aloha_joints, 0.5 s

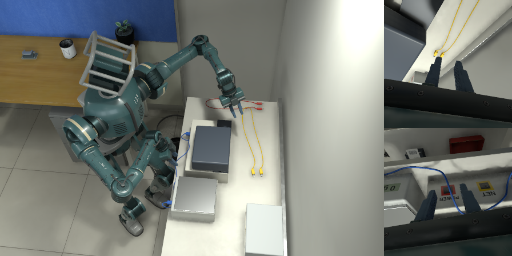R joints 79 10 -98 122 53 -80 73, 314 74 99, 30 27 -92, -67 74 0, 46. L joints 133 81 -122 115 86 -78 1, 447 394 255, 40 2 -92, 48 85 23, 26. Torso joints 395. Base. Camera 1106 -611 1680, -43 44 -79, 75 66 -4
[2.317, 1.418, -2.126, 2.009, 1.501, -1.363, 0.023, 0.23, 1.371, 0.180, -1.707, 2.135, 0.918, -1.405, 1.274, 0.42, 0.395, 0.000, 0.000, 0.000]

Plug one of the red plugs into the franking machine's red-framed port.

[2.260, 1.685, -2.071, 1.897, 1.356, -1.364, 0.034, 0.23, 1.371, 0.180, -1.707, 2.135, 0.918, -1.405, 1.275, 0.42, 0.395, 0.000, 0.000, 0.000]
